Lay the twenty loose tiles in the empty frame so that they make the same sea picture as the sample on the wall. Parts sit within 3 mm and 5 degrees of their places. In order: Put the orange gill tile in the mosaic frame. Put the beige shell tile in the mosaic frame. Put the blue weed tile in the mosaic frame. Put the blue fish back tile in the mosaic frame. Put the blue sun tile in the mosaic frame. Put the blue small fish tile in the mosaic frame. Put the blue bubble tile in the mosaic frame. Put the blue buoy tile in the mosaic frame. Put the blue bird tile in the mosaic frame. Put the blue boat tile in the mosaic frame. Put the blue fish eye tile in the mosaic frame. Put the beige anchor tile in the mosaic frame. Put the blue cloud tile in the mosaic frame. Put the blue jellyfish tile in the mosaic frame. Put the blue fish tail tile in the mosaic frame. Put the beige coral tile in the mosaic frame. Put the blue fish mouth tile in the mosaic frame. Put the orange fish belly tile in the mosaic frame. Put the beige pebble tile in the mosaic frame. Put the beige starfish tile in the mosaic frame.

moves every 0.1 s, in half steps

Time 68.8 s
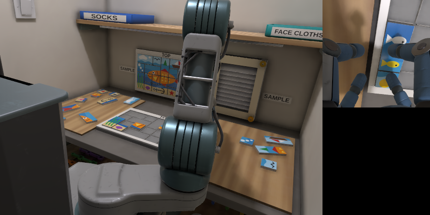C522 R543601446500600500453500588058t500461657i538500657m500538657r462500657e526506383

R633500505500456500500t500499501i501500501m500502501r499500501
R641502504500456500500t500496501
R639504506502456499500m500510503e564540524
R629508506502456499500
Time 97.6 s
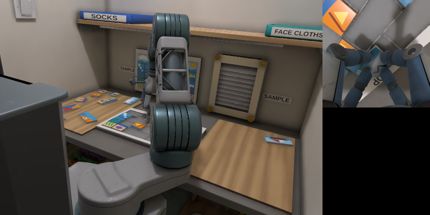C522 R496602484500600500551500586028t500477655i522500655m500523655r475500655e507514416

R476504518501484502500
R491502507
hold
R500500500502500499500
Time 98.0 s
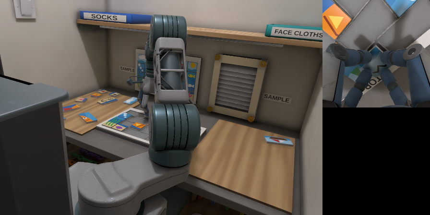C522 R494603486500600500547500588028t500477655i522500655m500523655r475500655e505515418

hold
hold
R497504500
R496510501
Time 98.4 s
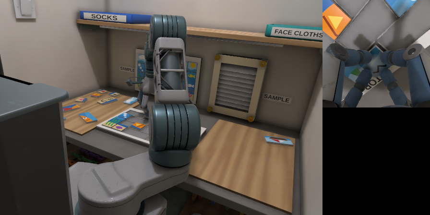C522 R494603486500600500547500588028t500477655i522500655m500523655r475500655e505515418

R496512501
R500510500r517500492
R500508500t500505497i490500495m500489494r510500495
R500506500t500495501i504500500m500503500r498500500
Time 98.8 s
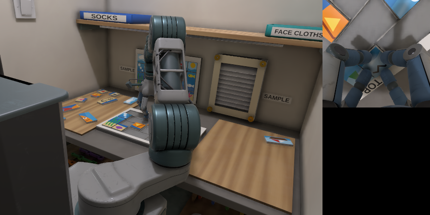C522 R493606486500600500547500588028t500477655i522500655m500523655r475500655e504516419

R500500500t500487502i514500502m500512502r489500502
R502496499t500485503i516500503m500515503r487500503
Rt500490502
R500498500i506500501m500506501
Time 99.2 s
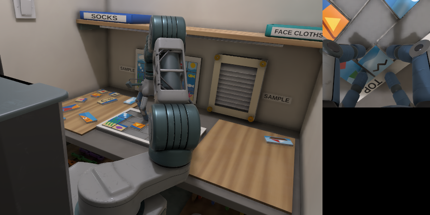C522 R494605486500600500547500588055t500463658i537500657m500537658r464500657e504515419

Rr498500500
hold
hold
R500494500
R502488499t500495500i505500500m500506500r494500500
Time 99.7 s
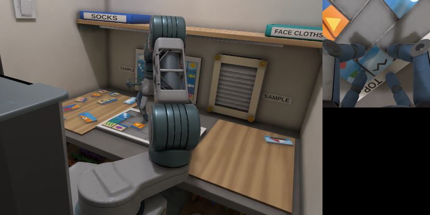C522 R493604486500600500547500588056t500463658i537500657m500537658r463500657e504515419

R505476496t500483500i517500500m500517500r483500500
R512470496500504500500t500472500i528500500m500529500r471500500
R533472490500510500500t500464500i536500500m500536500r464500500
R556482481500514500500t500462500i540500500m500540500r460500500
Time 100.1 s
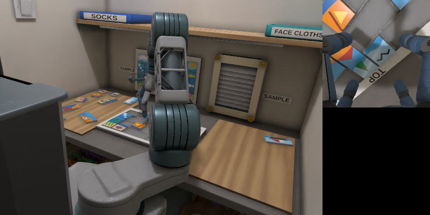C522 R498599485500600500551500586119t500430659i567500658m500568659r432500658e506513416

R586492471500518500500t500475500i526500500m500526500r474500500
R609498463498520501500t500485499i518500499m500518499r482500499
R623500460498522501500t500495499
R629500457500522500500m500504499
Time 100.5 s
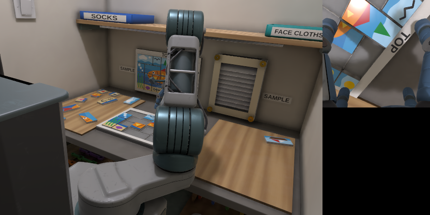C522 R521599477499600500563500578161t500409658i591500658m500591658r409500658e516511409

R630500455500522500500
R630500455500522500500e555506467
R629500457499522498500e553510471
R629500457499522498500
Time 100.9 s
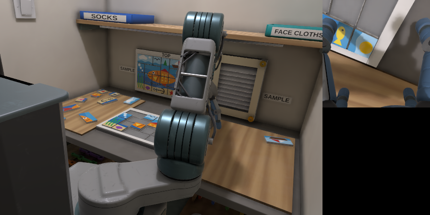C522 R548598468500600500574500567161t500409658i591500658m500592658r408500657e527512403

R629500457500522500500
R630502455500524500500
R630500455502524499500
R629500457500522497500
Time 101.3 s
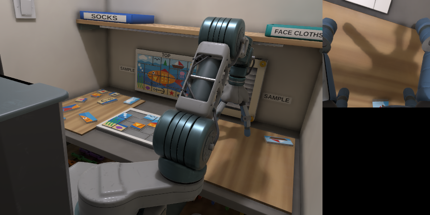C522 R576599459499600501585500553161t500409658i591500658m500592658r408500658e538514399

R629500457499522498500
R628502459499522498500
R625508458500522500500
R617514462502522499500e563550499
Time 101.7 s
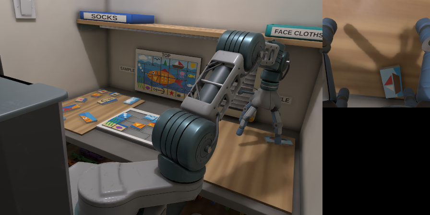C522 R602600450499600500592501539161t500409658i591500658m500592658r408500658e551521399

R597520468500520497500e553550499
R573522476500518497500
R543518487499512498500
R521512494
